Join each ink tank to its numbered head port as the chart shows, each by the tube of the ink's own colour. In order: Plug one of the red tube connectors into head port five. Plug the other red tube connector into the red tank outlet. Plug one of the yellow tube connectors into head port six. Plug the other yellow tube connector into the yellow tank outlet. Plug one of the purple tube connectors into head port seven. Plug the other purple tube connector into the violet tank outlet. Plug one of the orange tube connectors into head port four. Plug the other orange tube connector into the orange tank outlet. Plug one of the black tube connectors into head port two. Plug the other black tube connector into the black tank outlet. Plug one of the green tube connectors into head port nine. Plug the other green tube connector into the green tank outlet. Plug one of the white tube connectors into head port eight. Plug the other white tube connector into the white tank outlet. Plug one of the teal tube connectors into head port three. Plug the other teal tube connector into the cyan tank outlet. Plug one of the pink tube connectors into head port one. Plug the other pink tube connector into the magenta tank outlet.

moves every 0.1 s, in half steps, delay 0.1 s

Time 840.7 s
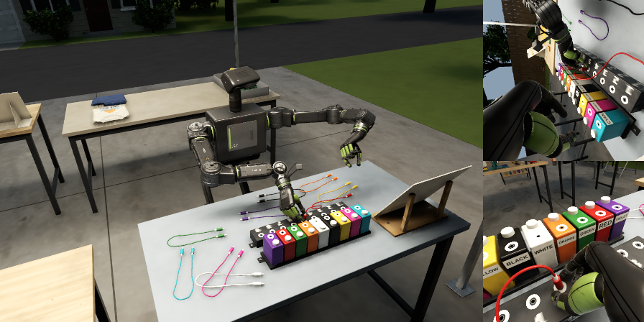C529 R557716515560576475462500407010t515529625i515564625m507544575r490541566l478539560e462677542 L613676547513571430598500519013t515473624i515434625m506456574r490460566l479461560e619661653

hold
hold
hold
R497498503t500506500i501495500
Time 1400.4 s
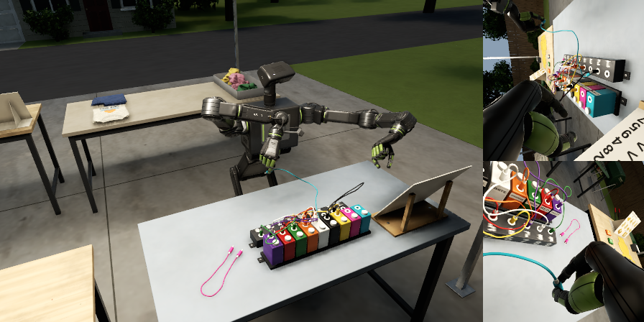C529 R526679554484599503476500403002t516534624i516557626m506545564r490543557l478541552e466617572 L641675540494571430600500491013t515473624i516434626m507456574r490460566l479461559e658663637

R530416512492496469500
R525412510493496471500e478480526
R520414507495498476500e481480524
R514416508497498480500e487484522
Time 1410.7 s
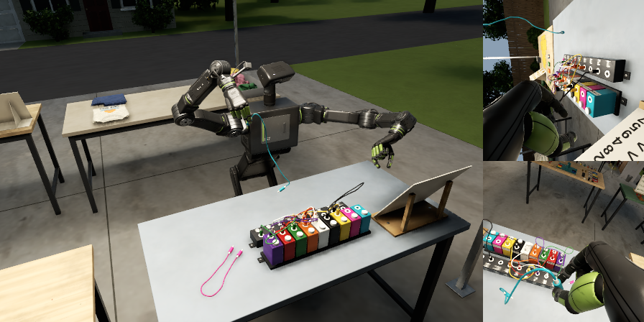C529 R500618542531595510530500405001t516535624i516557625m506545564r490542557l478541551e432626586 L641675540494571430600500491013t515473624i516434626m507456574r490460566l479461559e658663637

R407506463498464501500
R407510463499464503500t502515495i502484494
R412520465499464503500
R419534466501466502500
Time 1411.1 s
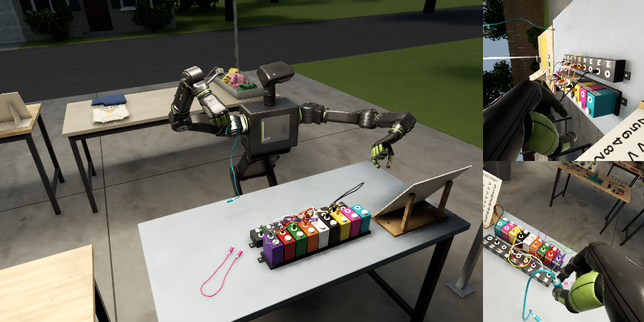C529 R479621534527595517554500416000t516536624i517558626m506545563r490543556l478542551e428632586 L641674540494571430600500491013t515473624i516434626m507456574r490460566l479461559e658663637

R442562477501476502500
R469584490498486501500
R493594503t502512496i502487495e458554524
R512596508t502513495i502485494e460552530
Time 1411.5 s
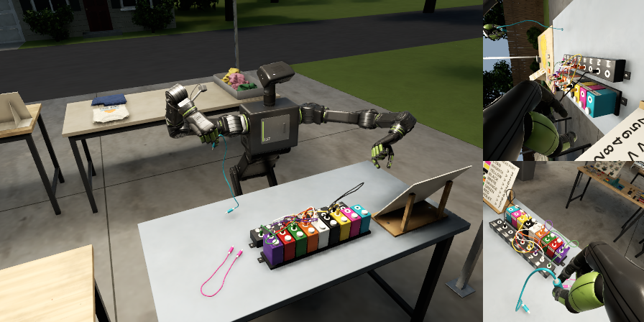C529 R469636529523595521567500426001t516536624i516557626m506545563r490543556l478542551e424640586 L641675539494571430600500491013t515473624i516434626m507456574r490460566l479461559e658663637

R534590515502504499500t502512496i502487495e468548527
R551584521503508497500t502514495i503485494e473542525
R566570527502512495500t502515495e479532523
R575560529502516495500e487522516
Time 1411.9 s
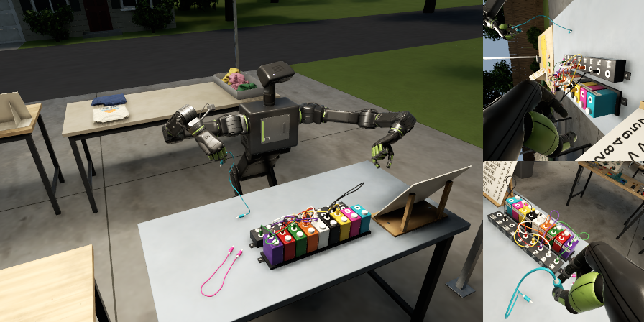C529 R477656532525595521564500423001t516535624i516557626m506545563r490543556l478542551e417651592 L641674540494571430600500491013t515473624i516434626m507456574r490460566l479461559e658662637

R580552532502516495500e493514509
R582550531502516495500e497508503
R582552531502516495500
R580550532502516495500
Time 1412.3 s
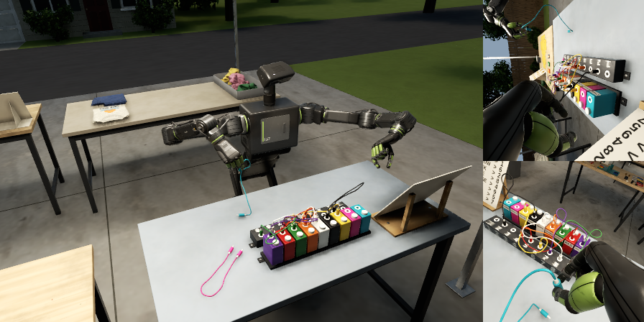C529 R495668538530593520554500416001t516535624i517557626m506545563r490543556l478542551e415654594 L641675540494571430600500491013t515473624i516434626m507456574r490460566l479461559e658663637

R580550532502516495500t502513496i501487495
R580550532502516493500t502514495i501486495
R582550531503518492500t502513496i502487496
R583548526503522492500t502511496i502489496
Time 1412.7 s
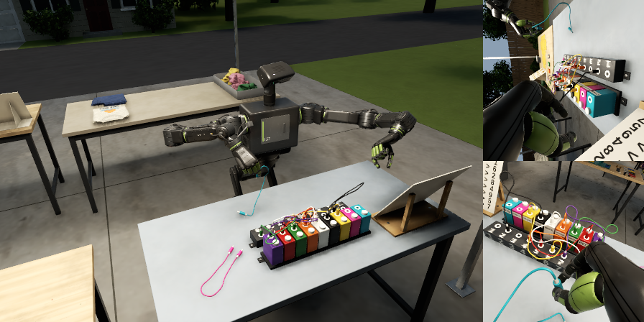C529 R513680544536591518543500410001t516535624i516557626m506545563r490543556l478542551e417654591 L641674540494571430600500491013t515473624i516434626m507456574r490460566l479461559e658663637

R582544520503526490500t502512496i502487495e542480452
R583540516502530489500t501511497i501488496
R576532510501534487500t501510497i501490496
R565526503503536486500t501511496i502489496
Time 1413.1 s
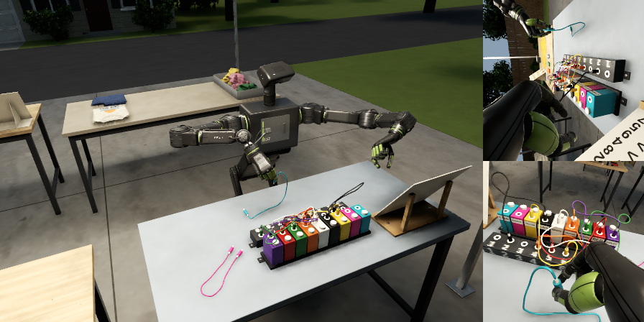C529 R532689548546588512525500403001t516535624i516557626m506545563r490543556l478542551e426651580 L641675540494571430600500491013t515473624i516434626m507456574r490460566l479461559e658663637

R562520500501536487500t501506498i501493498
R561518498500534487500l501499501
R560518501500534487500m500500501r500499501
R560518501499536485500e590508451
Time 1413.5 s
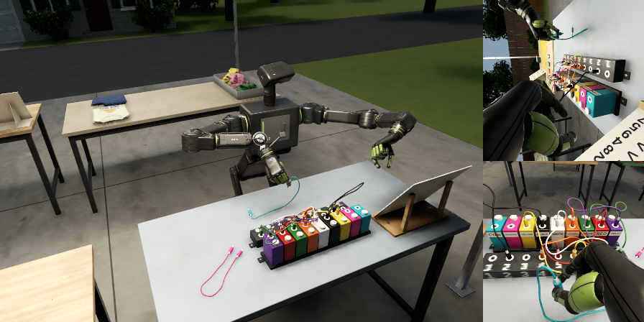C529 R546694547555583499499500400001t516535624i516558626m506545563r490543556l478542551e442650568 L641675540494571430600500491013t515473624i516434626m507456574r490460566l479461559e658663637

R562518500499536485500e599508456
R562518500497534486500e604512463
R560520501495534487500e611520471
R558518500496534489500e607522479
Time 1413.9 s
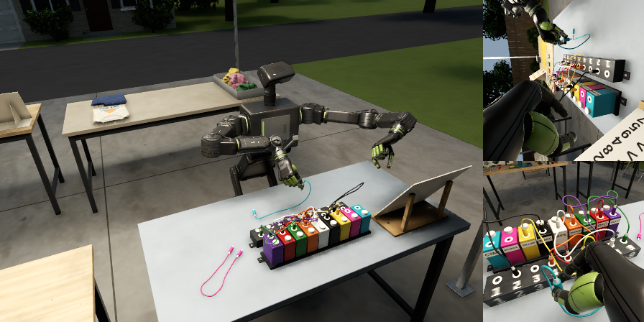C529 R560698546561577483473500404001t516535624i516558626m506545564r490542557l478541552e463652558 L642675540494571430600500491013t515473624i516434626m507456574r490460566l479461559e658663637

R551516500496530491500e596524487
R541512502496524491500e573520494
R522506500
R504502500499504498500
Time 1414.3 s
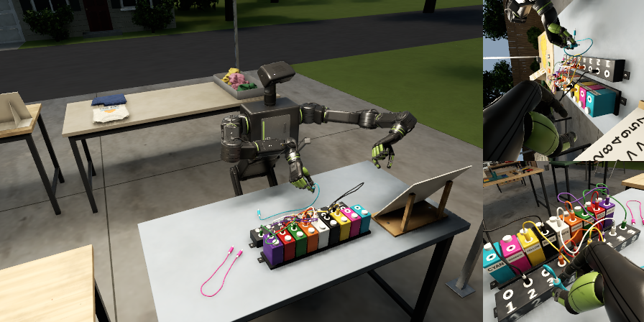C529 R571702545562572469455500411001t516535624i516558626m506545564r490542557l478541552e484657555 L642675540494571430600500491013t515473624i516434626m507456574r490460566l479461559e658663638

R496496501
hold
hold
Rt499506498m500500501
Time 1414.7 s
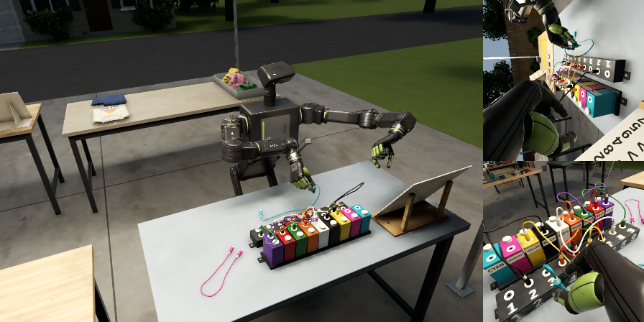C529 R571702545562572468454500411001t516535624i516558626m506545564r490542557l478541552e485657555 L641674540494571429600500491013t515473624i516434626m507456574r490460566l479461559e658663638

hold
hold
hold
hold
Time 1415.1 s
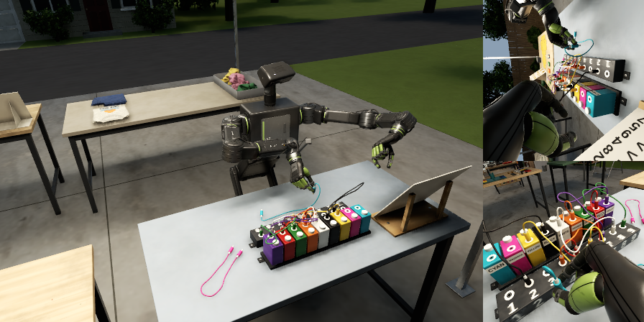C529 R571702545561572468454500411002t515535624i516558626m506545564r490542557l478541552e485657555 L642675540494571429600500491013t515473624i516434626m507456574r490460566l479461559e658663638

R496506491497508499500
R495512481497518497500
R496520472496526495500
R497524465495532493500
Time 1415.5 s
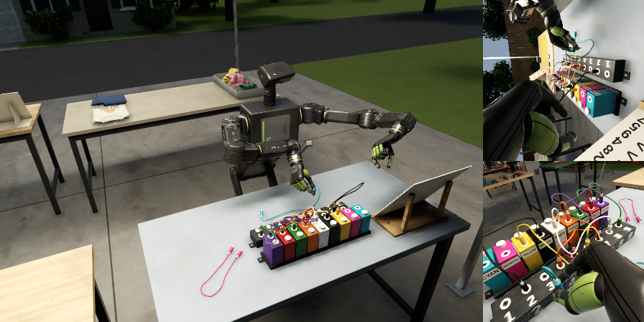C529 R571704541559571461446499416002t515535624i516558626m506545564r490542557l478541552e487659555 L641675540494571429600500491013t515473624i516434626m507456574r490460566l479461559e658663638

R502524459495532493500
R510522458495530493500e536544506
R529516459496520495500e540554509
R543512462t501507498i501492497e538552511
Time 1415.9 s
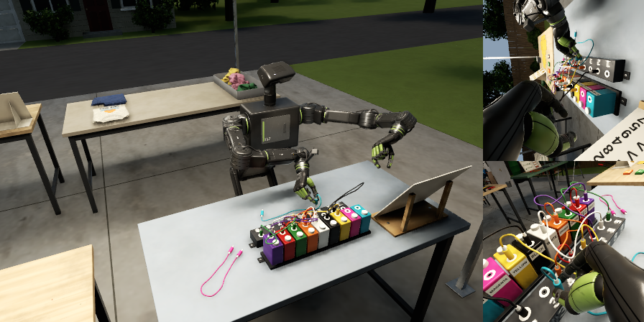C529 R573709532552567447428500430002t515535624i516558626m506545564r490542557l478541552e494667556 L642675540494571430600500491013t515473624i516434626m507456574r490460566l479461559e658663638

R532512466e525542510
R515510473500500500500t502509498i502490497m500500499e511528507
R503506486t502511497i502489496r500501499e503512503
R499500496t501509498i502490497l500501499
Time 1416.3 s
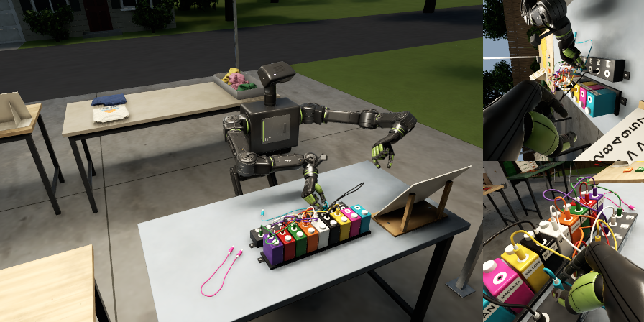C529 R579712524551567446427500432001t516535624i516557626m506545564r490542557l478541552e500676558 L642675540494571429600500491013t515473624i516434626m507456574r490460566l479461559e658663638

Rt500507498i501492497
Rl501500500
Rr500500501
hold
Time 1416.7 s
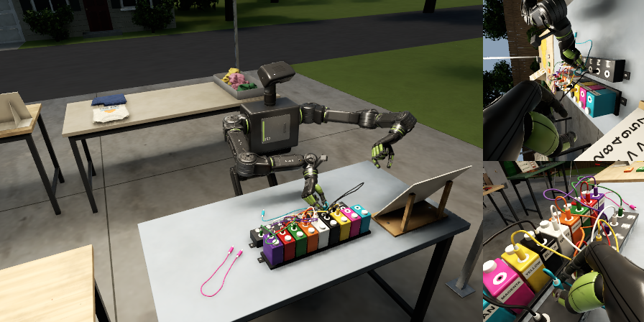C529 R579712524551567446427500431002t515534624i516557625m506545564r490543556l478542551e500676558 L642675540494571429600500491013t515473624i516434625m507456574r490460566l479461559e658662638

R498502501
R498506501e501520504
R498506501e504524505
R498504501e501518504
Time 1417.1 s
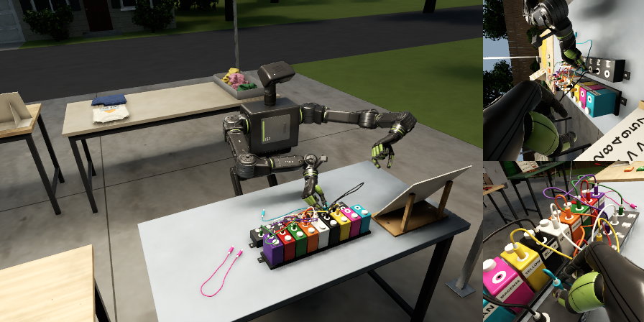C529 R579713524551567446427500431002t515534624i516557625m506545564r490543557l479541551e499678558 L642675540494571429600500491013t515473624i516434626m507456574r490460566l479461559e658663638

R498506501
R499508503
hold
R496502501
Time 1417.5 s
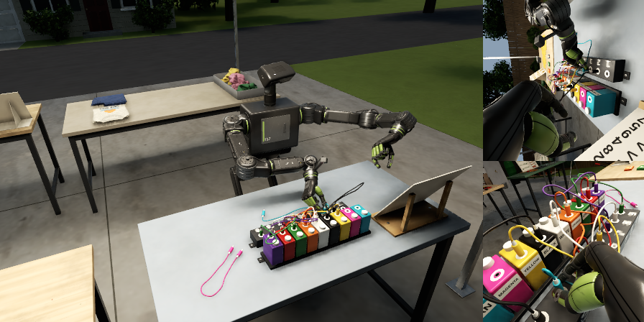C529 R579715524551566446427500431002t515534624i516557625m506545564r490543557l479541551e499680559 L642675540494571429600500491013t515473624i516434625m507456574r490460566l479461559e658663638

hold
Ri501491498m500500501
Rt501512497i502488496
R499504503t501519493i503481492r500499500l500500501
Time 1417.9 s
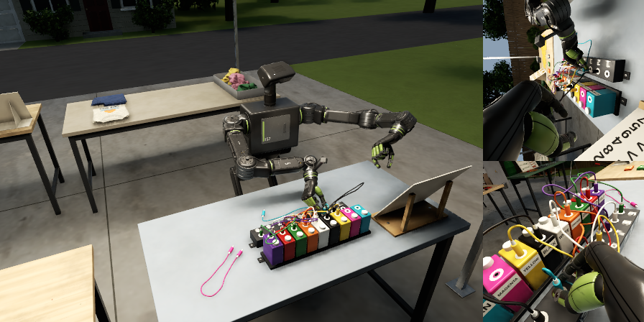C529 R579715524551566446427500431001t516534624i516557626m506545564r490543557l479541551e499681559 L642675540494571429600500491013t515473624i516434626m507456574r490460566l479461559e658663638

R499510503t503528489i506473487e502520506
R499514503t503531486i506470484m500500499r500500499l500500499e503528507
R499516503t503532485i506469483e503526507
R501516502
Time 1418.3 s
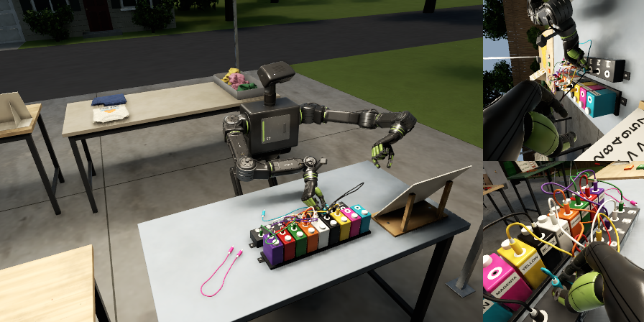C529 R579716524551566445427500431000t516535624i516556625m506545564r490543557l478541551e499683560 L641675540494571429600500491013t515473624i516434626m507456574r490460566l479461559e658663637

R501516502m500500499
R501516502
hold
hold
R499518503
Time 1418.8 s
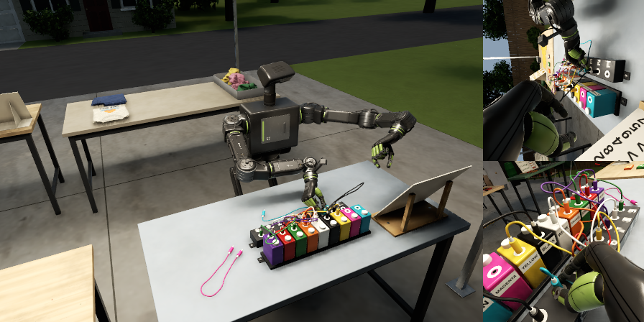C529 R579717524552566445427500431000t517536624i517556625m506545563r490543556l478541551e499685560 L641674540494571429600500491013t515473624i516434626m507456574r490460566l479461559e658663637

R499520503
R499520503
hold
hold
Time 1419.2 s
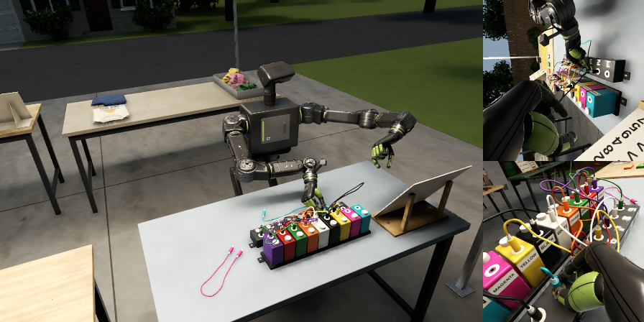C529 R579718525552566445427500431000t517536624i517556626m506545563r490543556l478541551e499686560 L641675540494571429600500491013t515473624i516434626m507456574r490460566l479461559e658663637

hold
R500514500
hold
R499514503
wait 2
R501512502
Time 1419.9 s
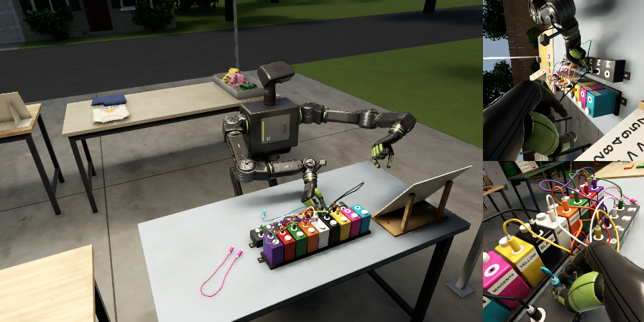C529 R579718525552566445427500431000t517536624i517556626m506545563r490543556l478541551e499686560 L641674540494571429600500491013t515473624i516434626m507456574r490460566l479461559e658663637

R501504502
R501498502
R501496502
hold
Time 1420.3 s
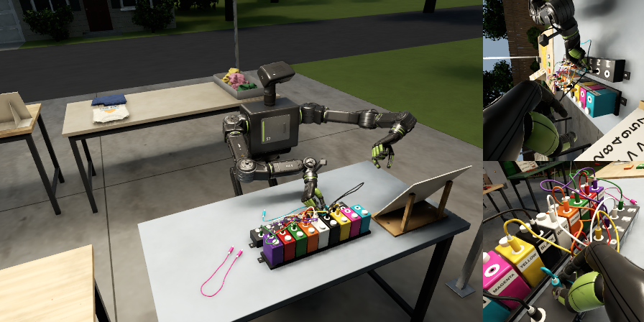C529 R579718525551566445427500431000t516536624i517556626m506545563r490543556l478541551e499686560 L642675540494571430600500491013t515473624i516434626m507456574r490460566l479461559e658663637

R501498502
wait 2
Rt502522491i504477489m500500502r500500502l500499501
Rt500505498i500495497m500499507r500497504l501499505
Rt499493500i499508500m500499506r500498508l501497506
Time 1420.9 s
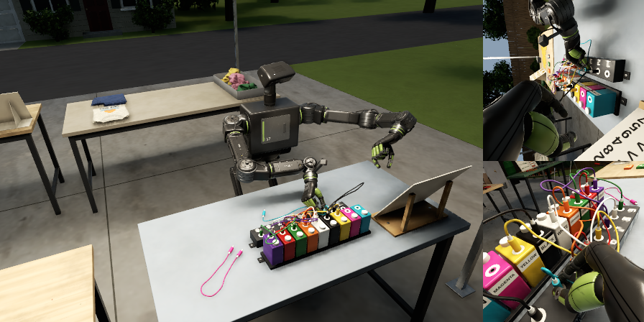C529 R579718524551567446427500431000t516536624i516557625m506545564r490542557l478541552e499686560 L641674540494571429600500491013t515473624i516434625m507456574r490460566l479461559e658663638

Rt499491501i499510500m500499508l500499506
Rt499490501i499510500r500500504
Rt500495500i499506500r500500502l500500502
Rt500499500i500501500m500500502
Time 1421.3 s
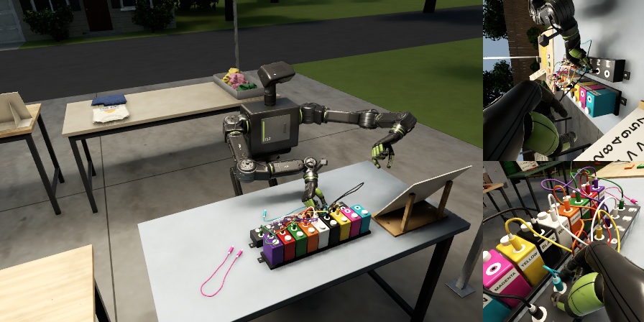C529 R580718525551567446427500431013t515527625i515567625m507543573r490540565l478539558e499686560 L642675540494571429600500491013t515473624i516434626m507456574r490460566l479461559e658663638

Rr500500501l501500501
Rt500501500
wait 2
R494496502
R486486509500494500500
R479474519500486500500
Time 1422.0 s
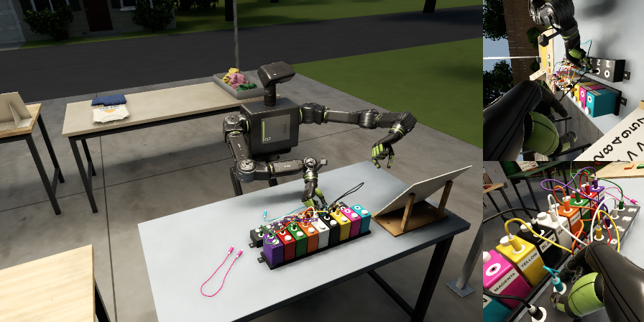C529 R579718525551567446427500431013t515527624i515567625m507543575r490540566l479539559e499686560 L642675540494571429600500491013t515473624i516434626m507456574r490460566l479461559e658663638

R474468527501480502500
R473466530505478507500e456472487
R478466532509474512500e463466488
R482468532513472517500e464466490
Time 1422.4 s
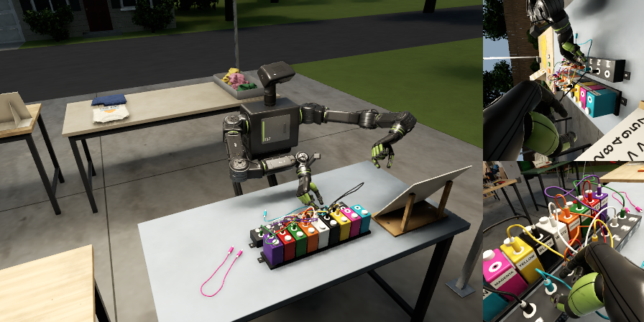C529 R575712530556569454437499422013t515527624i515567625m507543575r490540566l479539559e490682558 L641675540494571429600500491013t515473624i516434626m507456574r490460566l479461559e658663638

R482472530513472518500
R480474527512472519500
R477480519510470520500
R473482512508470521500
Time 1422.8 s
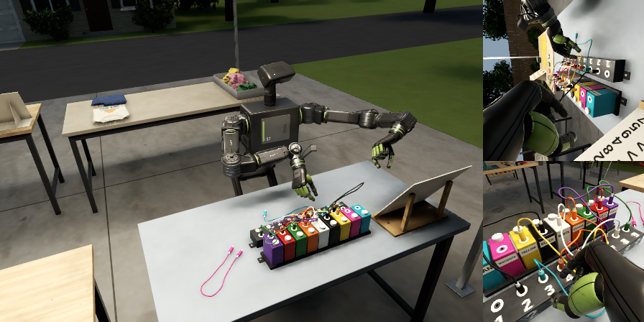C529 R571706537554579472455500411013t515527624i515567625m507543575r490540566l479539559e483675556 L642675540494571429600500491013t515473624i516434626m507456574r490460566l479461559e658663638

R470488505508470521500
R468494499507470519500
R464498496505470519500e452476503
R464498494503470520500
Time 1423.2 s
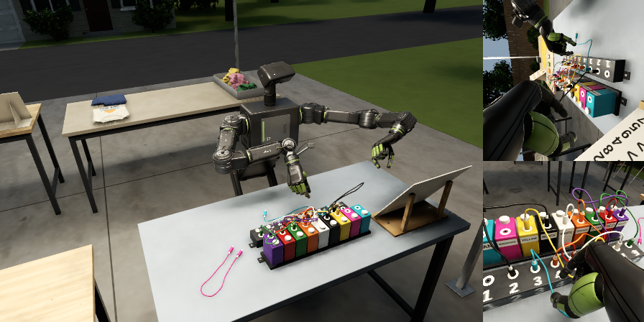C529 R565704539546588489477500403013t515527624i515567625m507543575r490540566l479539559e474670556 L641675540494571429600500491013t515473624i516434626m507456574r490460566l479461559e658663638

R466498494501468521500
R466500494501468519500
R466500494501470519500
R466500494499470520500
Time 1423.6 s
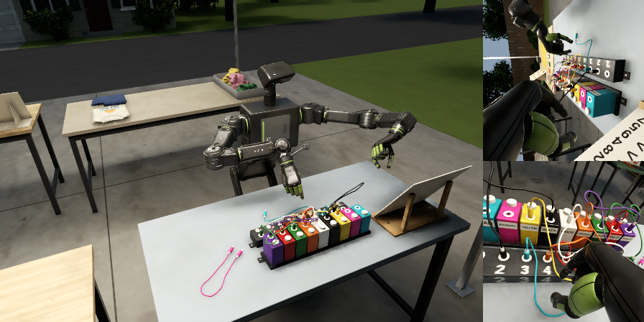C529 R557705538533594500500500400013t515527624i515567625m507543575r490540566l479539559e465666557 L642675540494571429600500491013t515473624i516434625m507456574r490460566l479461559e658663638

R466500494497470520500
R464500496497470520500
R464500496494470519500
R464500496494470517500
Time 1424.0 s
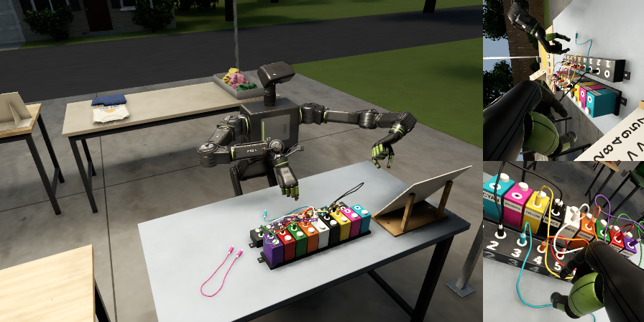C529 R549705537517598504523500403013t515527624i515567625m507543575r490540566l479539559e458663559 L641675540494571429600500491013t515473624i516434626m507456574r490460566l479461559e658663638

R467500498494470517500
R465500498492468518500e476484511
R464500496490468519500
R465500498489470517500
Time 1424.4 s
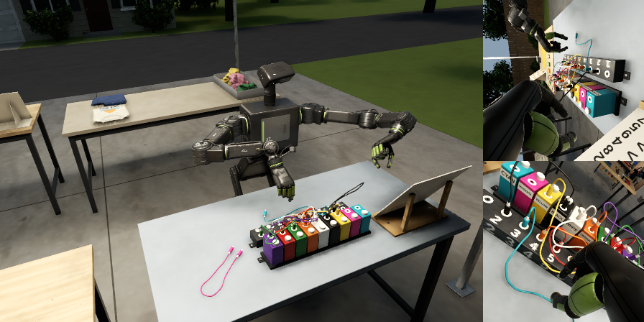C529 R541706536503600501545500411013t515527624i515567625m507543575r490540566l479539559e452661561 L641675540494571429600500491013t515473624i516434626m507456574r490460566l479461559e658663638

R465500498489470517500
R465502498489470515500
R466502500487470516500
R463502499486470514500
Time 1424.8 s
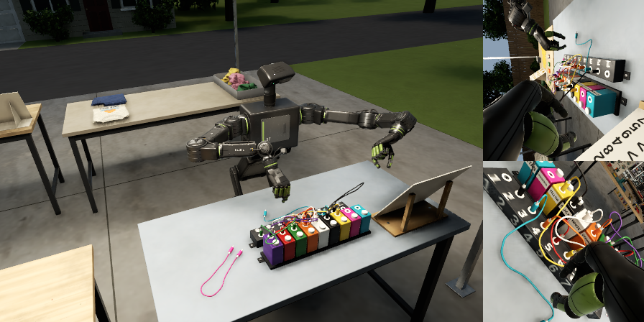C529 R534706535491599492564500424013t515527624i515567625m507543575r490540566l479539559e446660564 L641674540494571429600500491013t515473624i516434626m507456574r490460566l479461559e658663637

R463500499486470514500
R463500499485468512500
R466500500485470510500
R464502501483470511500
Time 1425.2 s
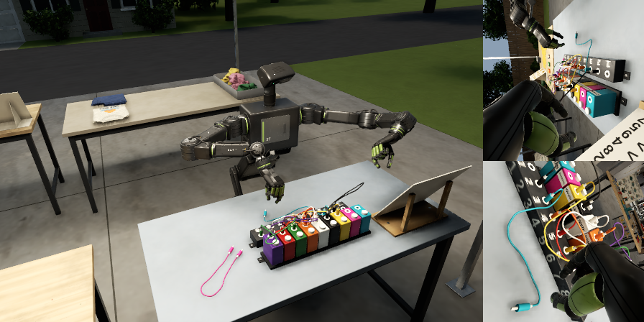C529 R526707534484596478580500441013t515527624i515567625m507543575r490540566l479539559e438660569 L641675540494571429600500491013t515473624i516434626m507456574r490460566l479461559e658663637

R461504500483470511500
R463506499484470508500
R468522501485474506500
R477540502489482504500
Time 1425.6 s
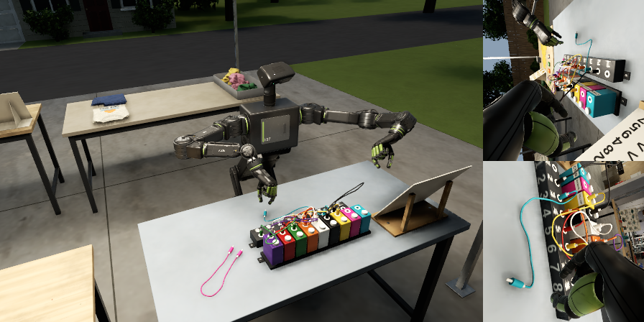C529 R518708533483591462592500460013t515527624i515567625m507543575r490540566l479539559e430661576 L641675540494571429600500491013t515473624i516434626m507456574r490460566l479461559e658663637

R487550500494490502500e489512511
R496548501
R499530503
hold
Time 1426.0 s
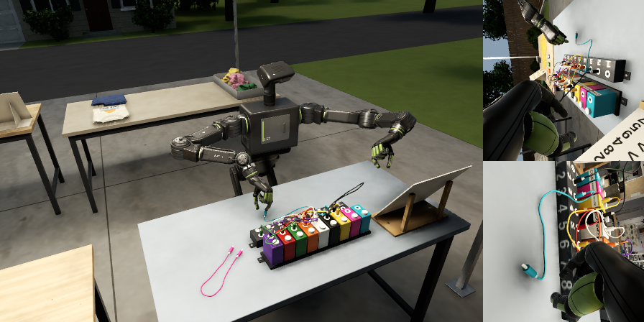C529 R515718532485588455595500469013t515527624i515567625m507543575r490540566l479539559e426665579 L641674540494571430600500491013t515473624i516434626m507456574r490460566l479461559e658662637

hold
hold
hold
hold
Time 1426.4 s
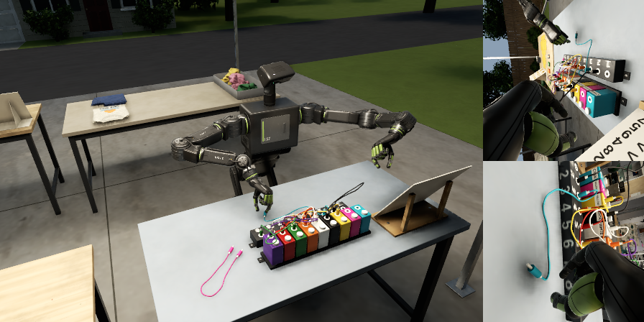C529 R515719533485588455595500469013t515527624i515567625m507543575r490540566l479539559e426665579 L641675540494571430600500491013t515473624i516434626m507456574r490460566l479461559e658663637

R500498500
R502496499
hold
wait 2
R502508510494494502500
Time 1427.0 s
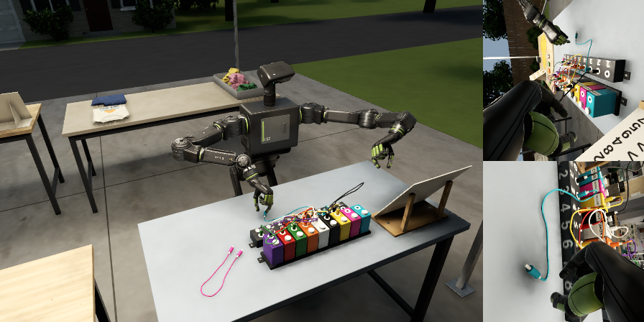C529 R515719532485588455595500469013t515527624i515567625m507543575r490540566l479539559e427665578 L641675540494571430600500491013t515473624i516434626m507456574r490460566l479461559e658663637

R506516521488490502500
R511522528486486503500
R511524530484484504500
R508524522488486502500
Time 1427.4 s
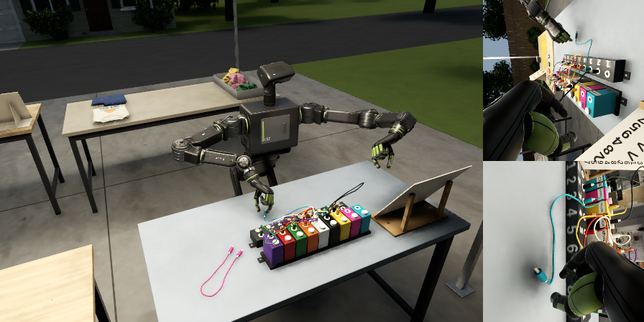C529 R517722535487585449597500475013t515527624i515567625m507543575r490540566l479539559e426667579 L641675540494571430600500491013t515473624i516434626m507456574r490460566l479461559e658663637

R503524514492492501500
R501522508
R501520504
R501510502
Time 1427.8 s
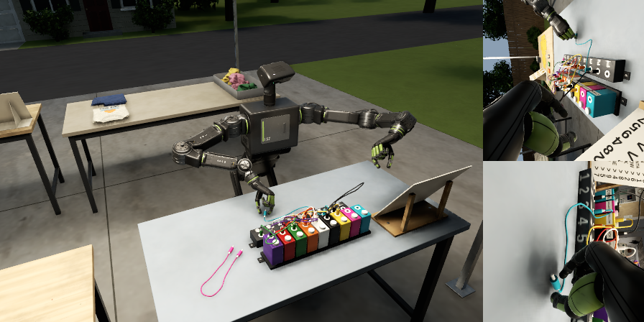C529 R518727538489581442598500482013t515527624i515567625m507543575r490540566l479539559e427670579 L641675540494571430600500491013t515473624i516434626m507456574r490460566l479461559e658663637

R499502503
hold
Rt501500500
Rt501505500i500496500
hold
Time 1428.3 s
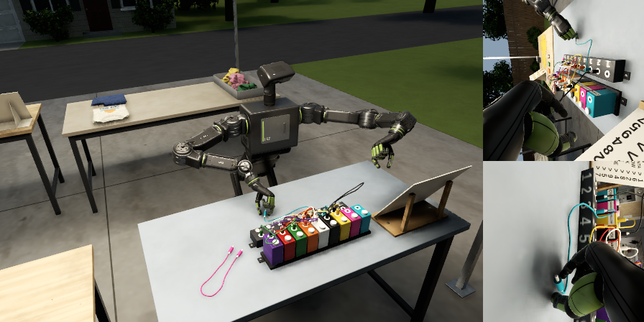C529 R518729538489581442598500482012t514527624i515567625m507543575r490540566l479539559e427671579 L641675540494571430600500491013t515473624i516434626m507456574r490460566l479461559e658663637

Ri500495500
Rt501505500i501495500
Ri501494500
Rt500504500i501494500
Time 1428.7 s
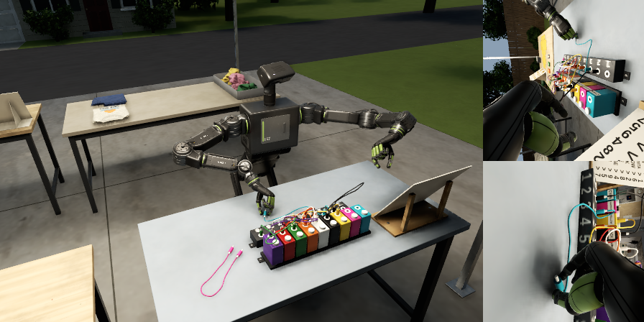C529 R518729538489581442598500482005t515533624i515563626m507543575r490540566l479539559e427671579 L641675540494571429600500491013t515473624i516434626m507456574r490460566l479461559e658663637

Rt500504500i501493500
Rt500504500i501492499
Rt500503499i501494498
Rt501508497i502488496m500500498r500500498l500500499
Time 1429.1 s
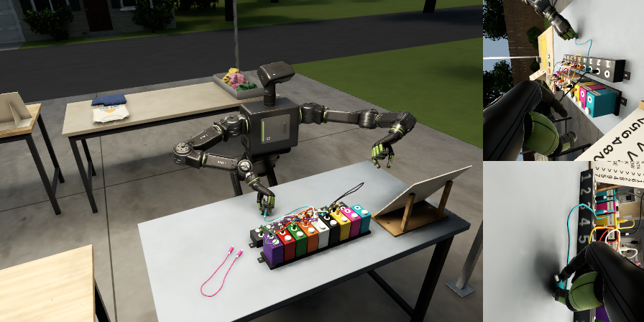C529 R519728539490581442598500482001t515535625i515560627m507543575r490540566l479539559e427671579 L641675540494571429600500491013t515473624i516434626m507456574r490460566l479461559e658663637

Rt502514495i503484494m500500497r500500497l500500497
Rt502516494i503483493m500500497
Ri503482493m500500497r500500497l501500497
Rm500500497r500500497
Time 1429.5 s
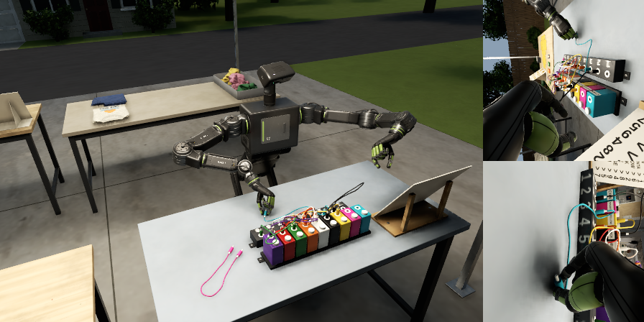C529 R519729538490581442598500482000t515536624i516559626m507544572r490540563l479539557e427671579 L641675540494571430600500491013t515473624i516434626m507456574r490460566l479461559e658663637

Rm500500497l501501498
Rm500500497r500500497l500500498
hold
Rm500500497r500501497l500500498
hold
Rm500500497l500501498
